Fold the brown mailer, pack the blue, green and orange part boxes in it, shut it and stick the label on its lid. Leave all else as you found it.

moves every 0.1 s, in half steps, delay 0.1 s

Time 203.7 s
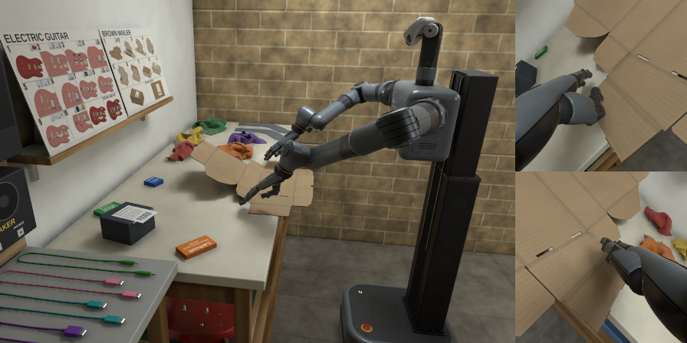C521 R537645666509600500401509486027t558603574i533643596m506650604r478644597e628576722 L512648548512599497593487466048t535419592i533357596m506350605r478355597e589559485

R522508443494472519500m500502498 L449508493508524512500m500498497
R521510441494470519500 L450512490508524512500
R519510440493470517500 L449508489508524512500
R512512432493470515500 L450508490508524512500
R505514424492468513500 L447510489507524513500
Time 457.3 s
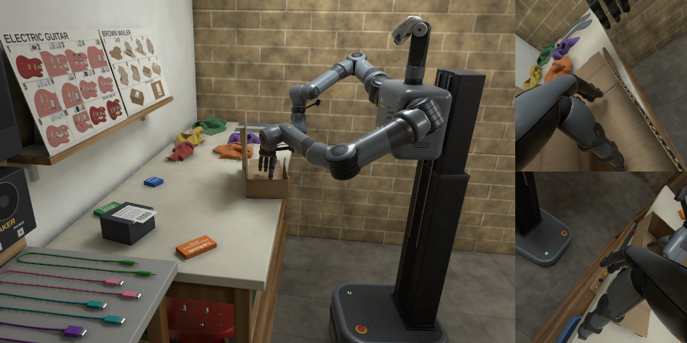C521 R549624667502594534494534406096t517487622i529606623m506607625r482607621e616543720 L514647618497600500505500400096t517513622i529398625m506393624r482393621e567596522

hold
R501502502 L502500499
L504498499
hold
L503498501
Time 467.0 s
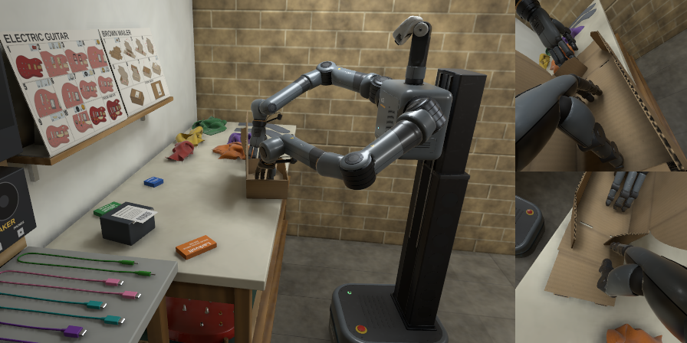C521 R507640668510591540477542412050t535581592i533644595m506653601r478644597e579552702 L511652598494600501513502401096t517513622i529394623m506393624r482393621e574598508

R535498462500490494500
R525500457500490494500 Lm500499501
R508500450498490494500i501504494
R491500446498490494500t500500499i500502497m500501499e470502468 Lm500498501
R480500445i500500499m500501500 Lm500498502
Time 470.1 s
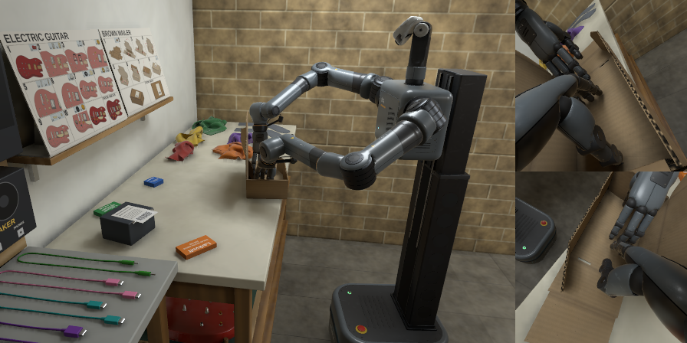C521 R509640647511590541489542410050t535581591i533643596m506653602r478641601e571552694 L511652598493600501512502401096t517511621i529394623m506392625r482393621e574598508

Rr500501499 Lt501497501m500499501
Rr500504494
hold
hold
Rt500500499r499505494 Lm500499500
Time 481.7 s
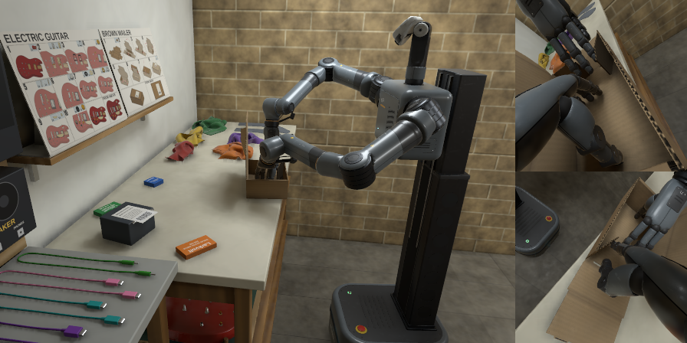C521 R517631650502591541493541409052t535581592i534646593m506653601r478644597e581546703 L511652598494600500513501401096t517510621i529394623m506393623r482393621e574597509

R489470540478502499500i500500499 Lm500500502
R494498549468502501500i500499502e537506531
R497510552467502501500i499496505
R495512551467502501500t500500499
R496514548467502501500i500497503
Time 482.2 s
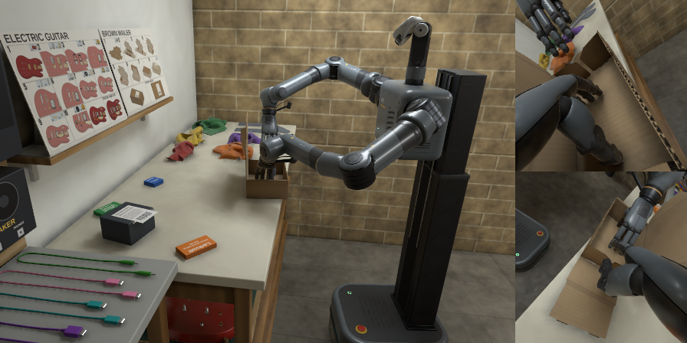C521 R516626661501598517492517402051t535581592i534645594m506653601r478644597e591548711 L511652598493600501513502401096t517510622i529394623m506393624r482393621e574598508

R497512544471502502500
R497508527483500500500
R496504508
R496502499500500500500 Lm500499501
Rt500500501
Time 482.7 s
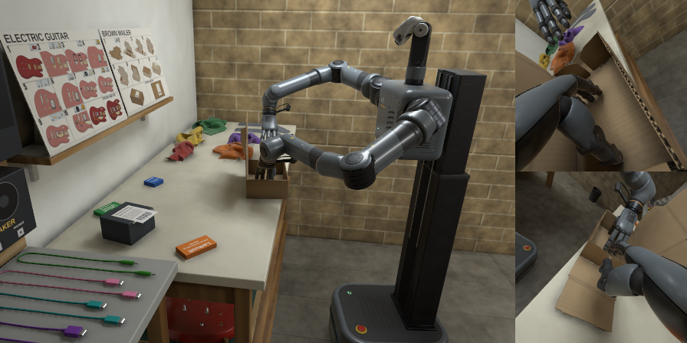C521 R515628668500600500491500400050t535582591i533643596m506653601r478644597e594551714 L511652598493600501513502401096t517510622i529394623m506393625r482393621e574598508

hold
hold
Rt499487513i498487513m500480516r502480516
Rt488444532i494450529m500436524r505446524
Rt484424530i495453526m500451519r504460520
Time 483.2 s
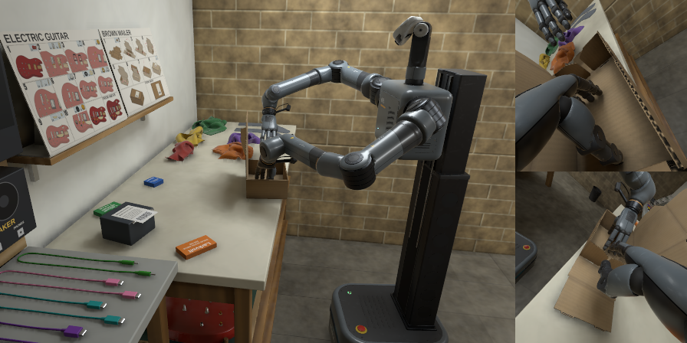C521 R515628668499600500491500400045t533567606i531627611m506630619r480623613e594551714 L511652598493600501512502401096t517510622i529394623m506393625r482393621e574598508

Rt486430518i497472514m500470506r502481507
Rt490456503i500501502m500501500r500502501
Rt496476498i501506500m500507500r499506501
Rt498486497 Lt500498500
Rt499492498i500502500
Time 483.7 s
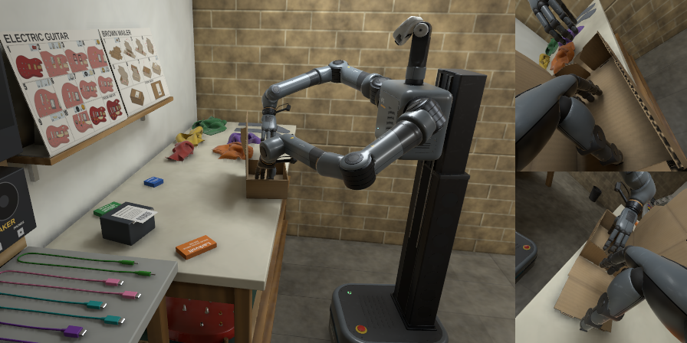C521 R515628668499600500491500400095t518492623i529601625m506606625r482607621e594551714 L511652598493600501512502401096t517510622i529394623m506393625r482393621e574598508

hold
hold
Rt500499500
hold
hold
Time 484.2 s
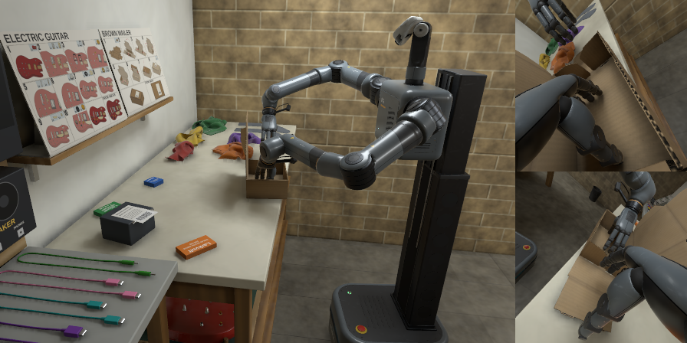C521 R515628668499600500491500400096t517487622i529606623m506607625r482607621e594551714 L511652598493600501513502401096t517510621i529394623m506393625r482393621e574598508

hold
Lm500499500
hold
hold
hold
hold
hold
hold
hold
Lt501498501
Lm500500501
hold
hold
hold
Lm500499501
hold
hold
hold
hold
hold
hold
hold
hold
hold
Lm500498500
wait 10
Lm500499501
hold
hold
hold
R500500477499498498500t500512502i499489502m500495500r501494500 L502516499
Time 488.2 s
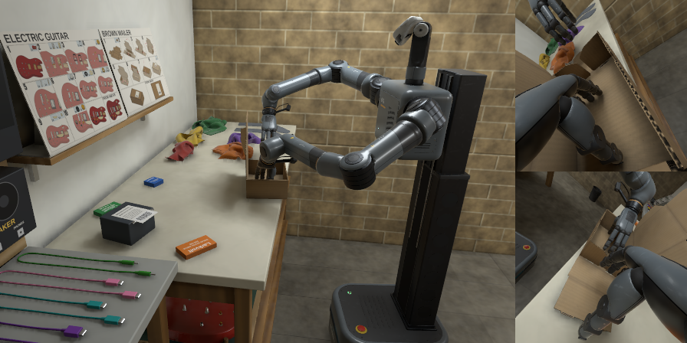C521 R515628668499600500491500400096t517487622i529606623m506607625r482607621e594551714 L511652598493600501512502401096t517510622i529394623m506393625r482393621e574598508

R502500453t500517502i498484502m500489500r501489500 L504510499
R503498444501496497500t500516501i498484501m500488500r501489500 L506506498
R505496443501496496500t500511500i499489500m500488500r501489500e480492486 L506502500497500497500
R508496444499496496500t500510500i499490500m500488500r501489500 L506498500
R508496444499496498500i500495500m500488500r501489500 L504492501t500502500
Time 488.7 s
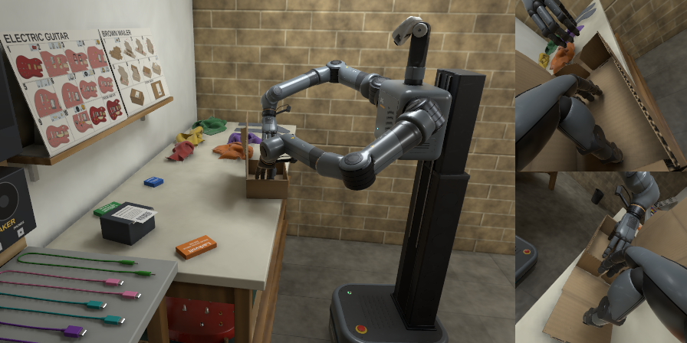C521 R516627655502600500494500400067t517506624i527587625m506592625r483593621e589550711 L512651598495600500513501401096t518508622i529394623m506391625r482393621e574597508

R508496444499496498500i500495500m500495500r501490500 L504490501t499504500m500501500
R506498445m500495500r500495500 L504488499
R506504447499498498500t500507500i500496500m500499500r500497500 L504490499t499503499m500501499
R508514452499496498500t499500500i500499500m500498500e477502483 L503490501
R506532470499498498500t500506499i500496499m500497499e480508486 L502490499t500501500
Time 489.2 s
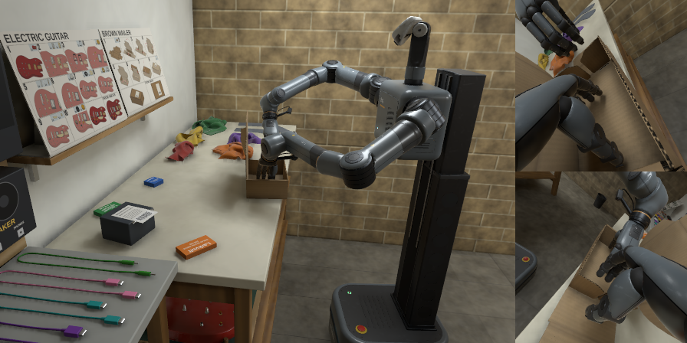C521 R518627640504600500497500400050t517515624i527580625m506583625r484582621e584551707 L513649598495600499513500401096t517512622i529394623m506393625r482393621e574596507

R505548490t500497500i500501500m500498500e487516492 L504488499
R506556498t500498500m500499500e490522495 L504490501
R509554501e492518496 L503490501500502500500
R519532500e504510505 L504494499500506500500
R530510500e515500514 L508496497500510500500
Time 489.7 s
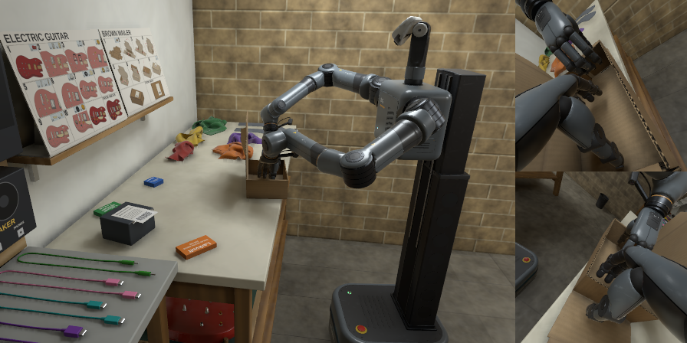C521 R520640637505600500498500400051t517513624i527581625m506581624r484581621e582555706 L514646598495600499511500401096t517513622i529394623m506393624r482393621e574595506

R537500497500506500500e523488517 L510498499500512500500
R538498493500512500500 L510500499500512500500
R537498491500516500500 L510502499500512500500
R535500490500516500500 L509500497500512500500
R535500490500516500500 L511500496500512500500
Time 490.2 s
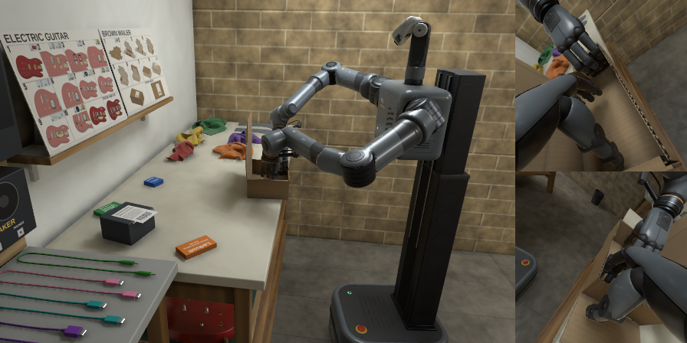C521 R530641635505600500488500401051t517513624i527581625m506581624r484581621e588551710 L516646597495600500500500400096t517513622i529394623m506393624r482393621e574595506

R530496489500514500500 L512500498500510500500
R507474495500508500500 L508500499500506500500
R482452502 L502500499
R478438504e506478498
R485436501e511474500
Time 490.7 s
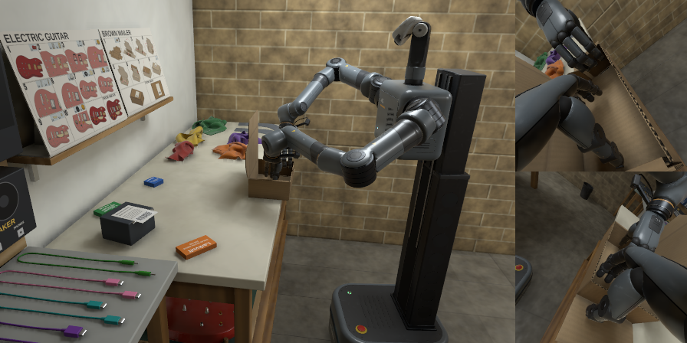C521 R532633634505600499480500402051t517513624i527581625m506581624r484581621e592547712 L518646597495600500494500400096t517513622i529394623m506393624r482393621e574595506

R496458499
R502486499500500500500
hold
hold
hold
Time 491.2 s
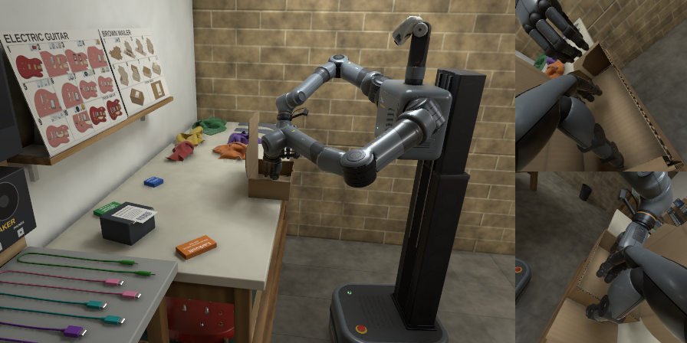C521 R531626634505600499480500402051t517513624i527581625m506581624r484581621e593545712 L518646597495600500494500400096t517513622i529394623m506393624r482393621e574594506

hold
hold
R504498499
hold
hold
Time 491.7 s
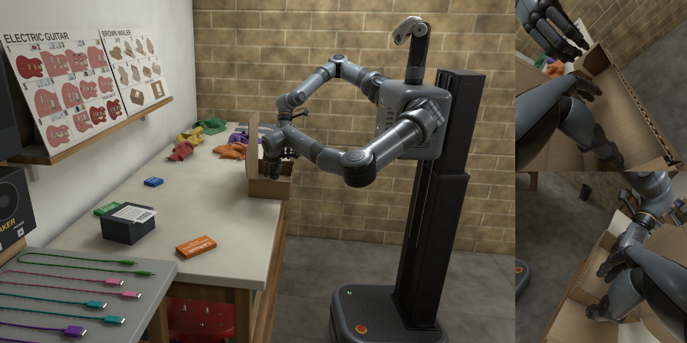C521 R532626634505600499480500402051t517513624i527581625m506581624r484581621e593545712 L518646597495600500494500400096t517513622i529394623m506393624r482393621e574594506

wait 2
Re503524508
Re507540514
R500502500e510544516
Re506542511
Re508538510
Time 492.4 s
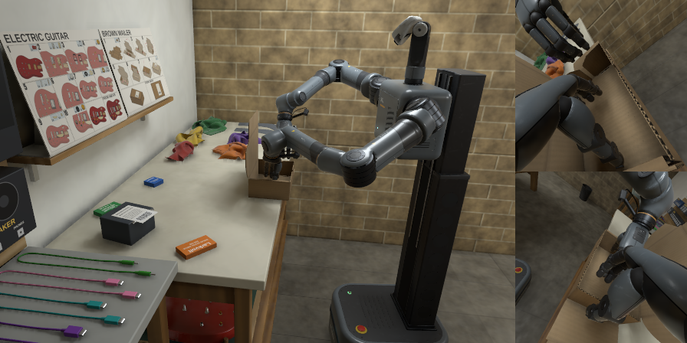C521 R532626634505600499480500402051t517513624i527581625m506581624r484581621e595554715 L518646597495600500494500400096t517513622i529394623m506393624r482393621e574595506

Re510542511
Re507548508
R500500500e509546507
Re508550504 Le500502500
R499500498e507556502
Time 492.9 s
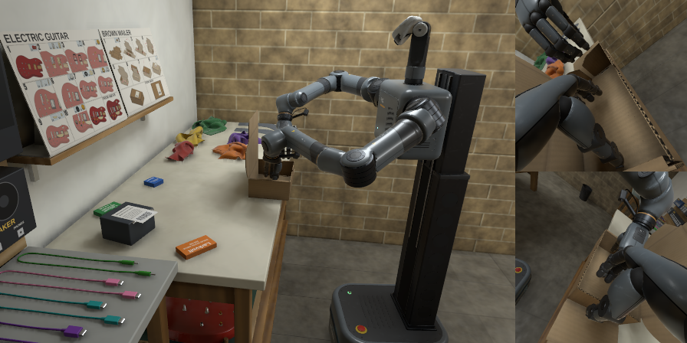C521 R532626634505600499480500402051t517513624i527581625m506581624r484581621e597566717 L518646597495600500494500400096t517513622i529394623m506393624r482393621e574595506

Re509556501
Re507560495
Re508566493
Re509570488
R499498498e508576482
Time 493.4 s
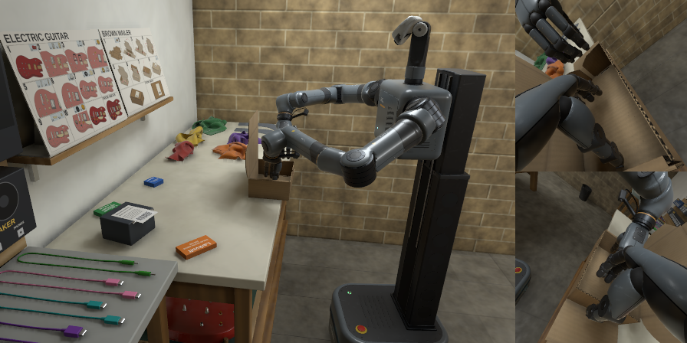C521 R532626634505600499480500402051t517513624i527581625m506581624r484581621e599584715 L518646597495600500494500400096t517513622i529394623m506393624r482393621e574595506

R499498498500500500500e508576476
R505500515496502501500e525560487 Lt500495502i499510502m500506501r500505500
R513502555493508505500e559522517 Lt500490502m500511500r501511500
R520504584490510508500e583494536 L502500499498498501500t500489501i499509501m500512500r501511499
R522504592488510508500 L502498499t500488501i499505500m500510500r501510499
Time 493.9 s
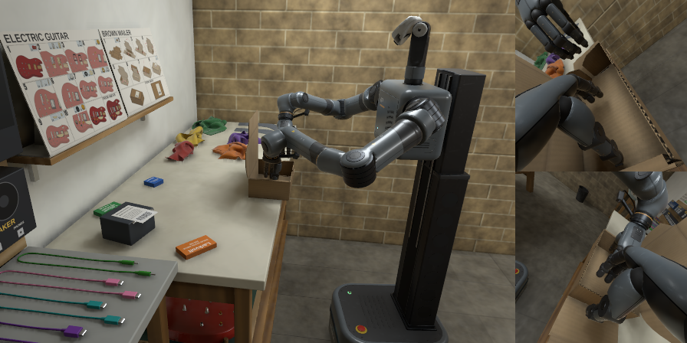C521 R533626642502600495476496403051t517513624i527581625m506581624r484581621e612595716 L518646596495600500494500400089t517508623i528403625m506401625r483401622e574594505

R525508587486510509500 L501498497500498500500i500504500m500505500r500504500
R526516580482510509500 Lt500503500i500502500m500501500r500503500
R529524568477506508500 L499502496500498500500t500493501i499509501m500504500
R531530557476504509500 L499500498t500502499i500502500m500501500
R531536551473502508500 L501500497t500501499
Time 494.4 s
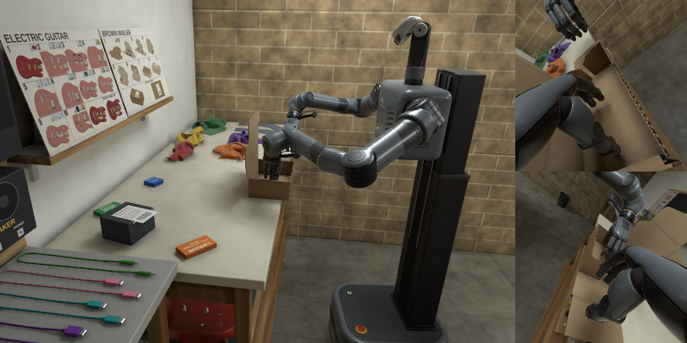C521 R540630663492597478470476408051t517513624i527581625m506581624r484581621e636598719 L518646596495600500496500400072t517498626i527411625m506409625r483408621e575594505

R531538546473502508500 L501500497498498501500t500505498
R531538544473502508500 Lt500501499
R531536544475500507500 L499500498t500498499
R530536542475500507500 L499500498501498502500t500494501i500504500m500502500
R530538542473502508500 L501500497t500481500i499511500m500506499
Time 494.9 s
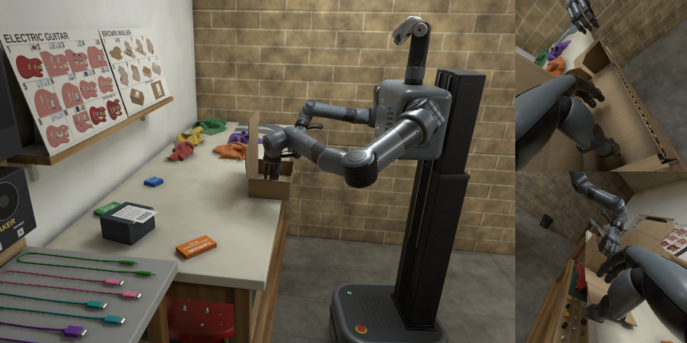C521 R549640676483587454472451418051t517513624i527581625m506581624r484581621e649608711 L518646595494600499497499400074t517499624i528409625m506409625r483408621e575594504

R527542539473502508500 L501500497500498500500t500499500i500499500m500499500
R520546531474500509500 L499500496t500504499m500498500
R510552522474500509500 L499506496498498501500
R502560512475500507500 L501522496498496501500
R498564505475500507500 L501534496
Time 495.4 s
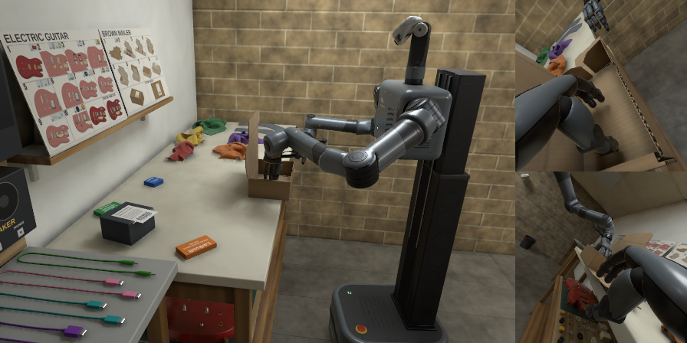C521 R554652684475570433476429434051t517513624i527581625m506581624r484581621e647618703 L518647595493600498499498400071t517497624i528409625m506409624r483408621e576595504

R497566503474500509500 L499538498
R498552501479498507500 L500530500
R497528499
R496508499499500498500 L499524498
hold
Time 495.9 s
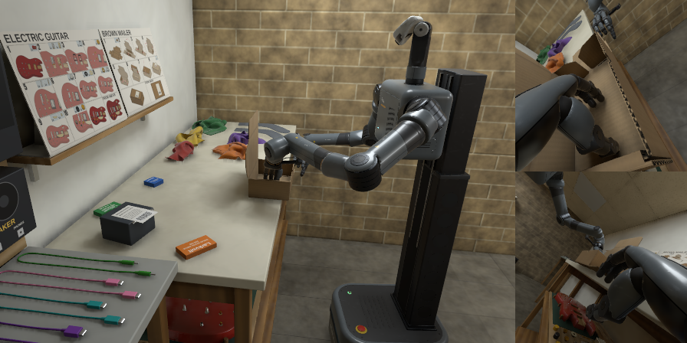C521 R553664684472556422482417447051t517513624i527581625m506581624r484581621e638624698 L518651595493600501500501400072t517498623i528410625m506409624r483408621e577597504

R499502503 Li500498500
R497502503500500500500
hold
Li500497500
hold
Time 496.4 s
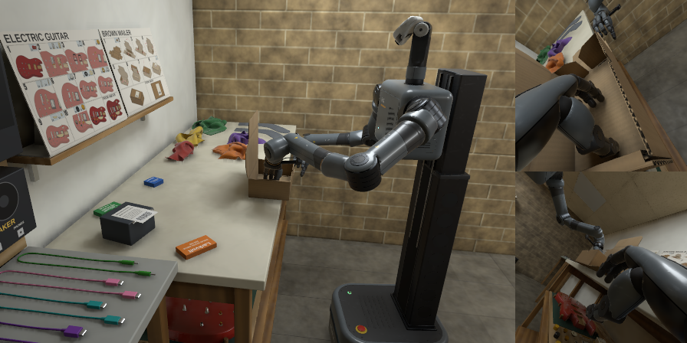C521 R553664684472556422482417447051t517513624i527581625m506581624r484581621e638624698 L518651595493600500500500400072t517498623i528410624m506409624r483408621e577597504

hold
R494502500
hold
Li500496500
R496502501 Li500496501
hold
R496502499
R490502478
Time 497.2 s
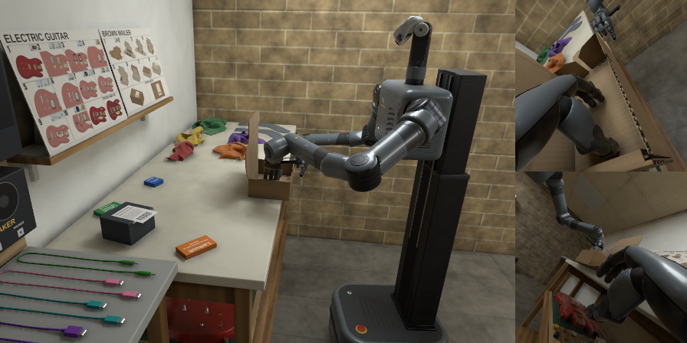C521 R553664684472556422481417447051t517513624i527581625m506581624r484581621e638624698 L518651594493600501500501400072t517498623i528410625m506409624r483408621e577597504

R484502448e513508489 Li500495499
R480492439e517508489
R479476446e516506490
R471462461502500499500e508500497
R463454473504500499500e496494508
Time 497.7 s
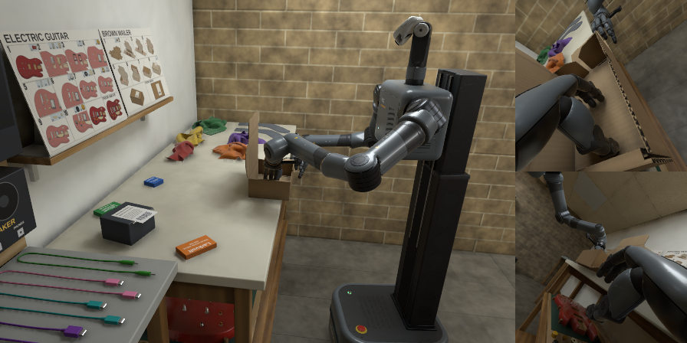C521 R549660671472556422481417447051t517513624i527581625m506581624r484581621e641625696 L518651594493600501500501400072t517498623i528409625m506409624r483408621e577597504

R458450472508500497500
R458450466511500496500 Lt499501500
R469448460513502495500
R483444457515502495500m500501500
R489448453 Lt498501501
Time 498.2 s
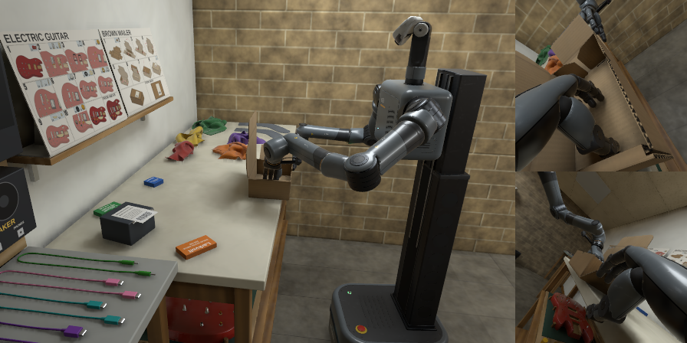C521 R540646662474564428478424439051t517513624i527581625m506580624r484581621e641622700 L518651595493600500501500400073t517498623i528408625m506409624r483408621e577597504

R489454451498500501500
R489460445491500503500 Lt498501500
R489468445491500503500e497508491 Lt499503499i500497500
R495490487500500500500e499496504 Lt500494500i500504500m500502500
R503514544511500496500e502484518 Lt501484500i499511500m500505500
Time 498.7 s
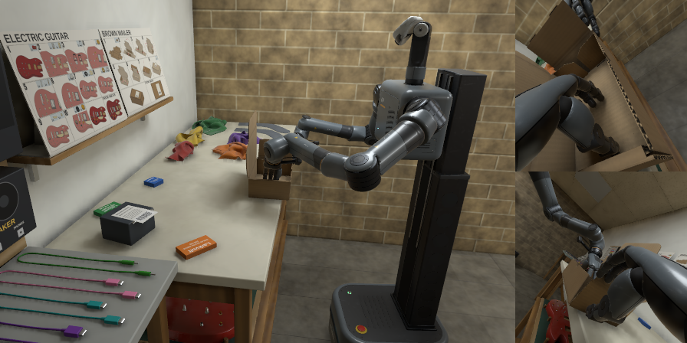C521 R538635648473563427479422441051t517513624i526579625m506581624r484581621e640623699 L518651595493600500501500400073t517498624i528408625m506409624r483408621e577597504

R507530572516500492500i500502500e505478526 Lt501480500i499513501m500506500
R501532574518500491500i500501500e499476526 Lt501485500i499510501m500503500
R477522561517500494500e474478522 Lt501492500i500506501m500499500
R449508546515500495500 Lt501501500i500503500m500497500
R454504527509500497500 Lt501504500i500502500m500497500
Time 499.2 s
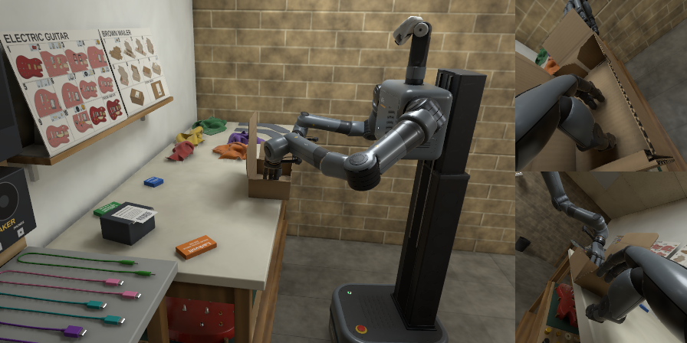C521 R536641666477574437475433430052t517513624i527581625m506581624r484581621e635617706 L518651595493600500501500400060t516488624i528410625m506413624r483408621e576597504

R480502509504500499500 Lt501505500i500502500m500497500
Lt501506500i500501500
Lt501507500
R497502499
Li500499500
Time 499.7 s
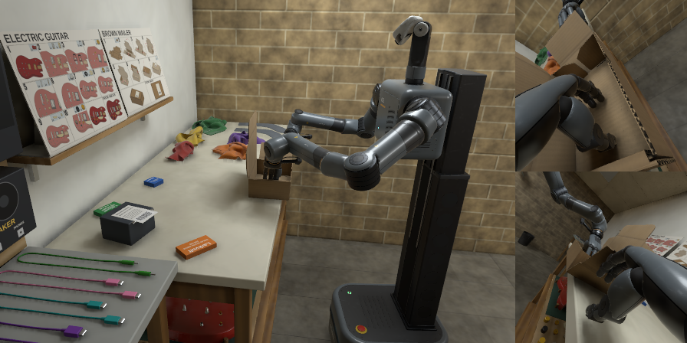C521 R532641668478576439474435428052t517513624i527581625m506581624r484581621e633616706 L518651595493600499500499400062t516489624i527410624m506410624r483408621e576597505

Lt501508500m500499500
R497502497
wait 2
R497502499
hold
R493502487498498501500
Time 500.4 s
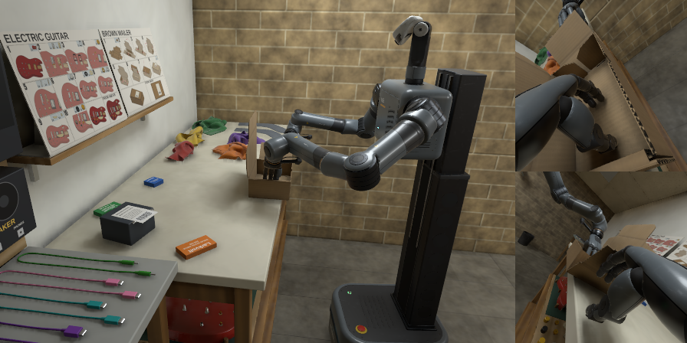C521 R532641668478576439474435428052t517513624i527581625m506581624r484581621e633617706 L518651595493600499501499400065t516491624i528410624m506409624r483408621e576597504

R480502462491494503500
R473496442482492504500
R478484433477494506500
R485476435474496509500
R490472436474498509500
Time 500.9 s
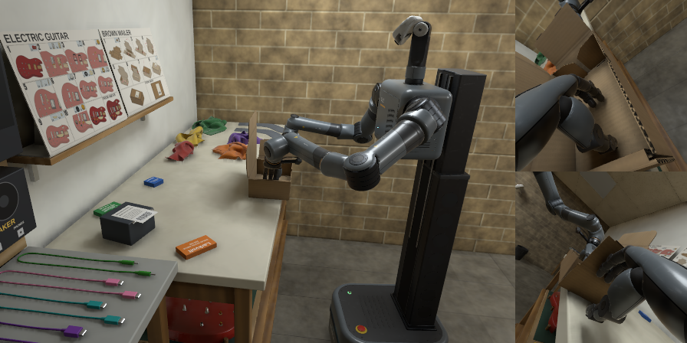C521 R528637653477563426482423439052t517513624i527581625m506581624r484581621e627623699 L518651595493600499501499400066t517492624i528409624m506409624r483408621e576597504

R490472436479498506500e491520476
R489474434490494501500i500501500
R488480436504492499500
R489488445518492496500i500503500
R491498457530492494500i500504500
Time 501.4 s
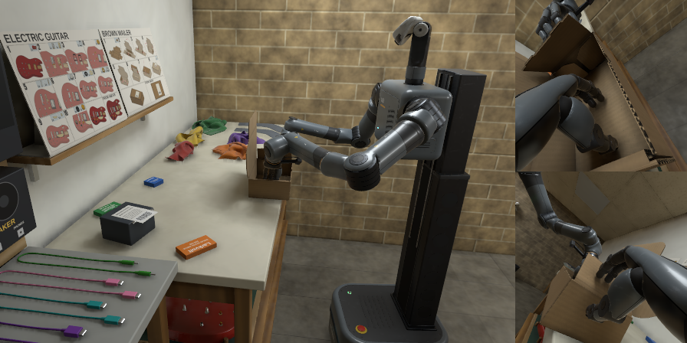C521 R526631637481560422486420441051t517513624i527579625m506581624r484581621e622625696 L518651595493600500501500400067t517493624i528410624m506409624r483408621e576597504

R494502470533492492500
R493504481533494492500i500502500
R494506483533494492500i500500501
R495506485530496494500i500499501
Ri500499500e486480515
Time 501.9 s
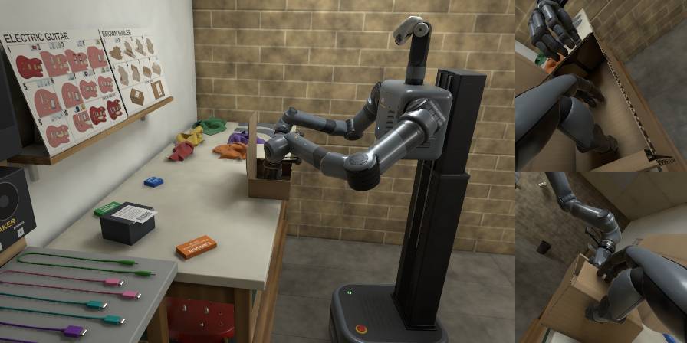C521 R525632632490582443486442419054t517511624i527582625m506581624r484581621e614617702 L518651595493600500501500400067t517493624i528410624m506409624r483408621e576597504

R496506495504500501500t500504500m500500501r500497500
Rt500508499i500497499m500498500r500495500
hold
hold
R496508495513500495500
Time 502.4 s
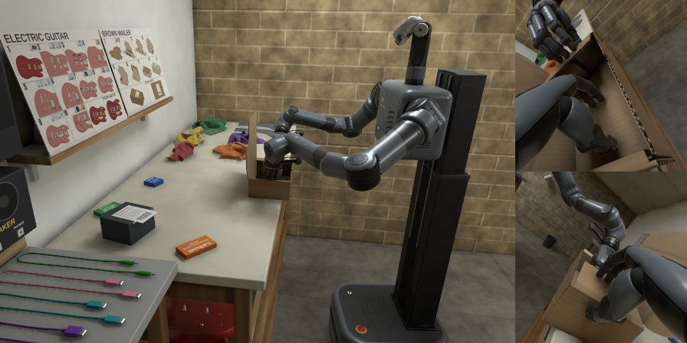C521 R525632632490583445486444418052t517511623i526579624m506581624r485577621e614615704 L518651595493600500501500400067t517493624i528410624m506409624r483408621e576597504

R497512491528500494500
R496516489532500495500
R496518489531500493500t500503500i500501500m500499500
R497518491531500493500t500502500i500502500
R496518495532500495500t501501501m500501501
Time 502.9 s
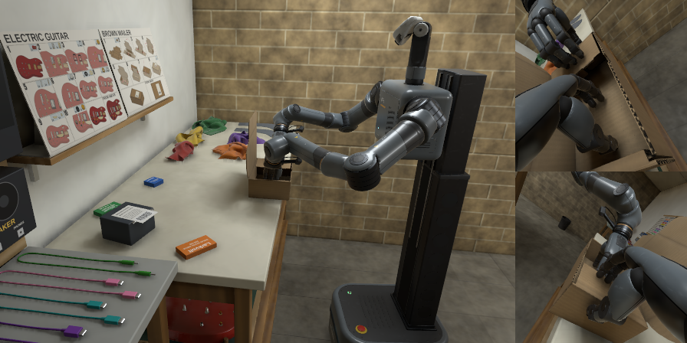C521 R525635631495595471483470406050t516513623i527579624m506580624r485576621e607608707 L518651595493600500501500400067t517493624i528410624m506409624r483408621e576597504

R497522499532500495500t501500501
R497524503530500494500i500501500
R497526510526500495500t500499500i500501500
R498532513520500497500r500505500
R498536513514500497500r499506500 L502524495
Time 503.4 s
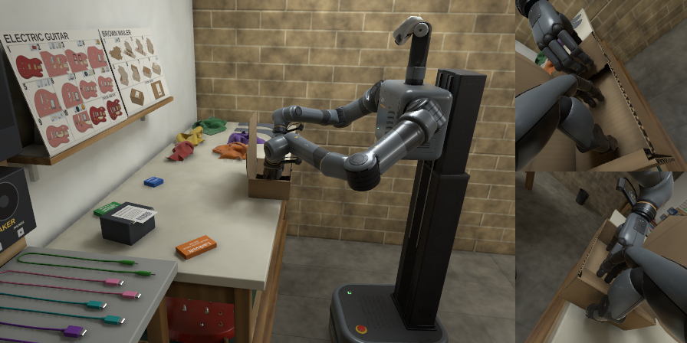C521 R525642633498600496483495402052t517513624i527581624m506581625r485578621e601604707 L518651595493600499501499400067t517493624i528409624m506409624r483408621e576597504

R498534511509500497500
R498522505
Rr500499500
Rm500499499
hold
Rt501507500i499492500m500501500r501493500
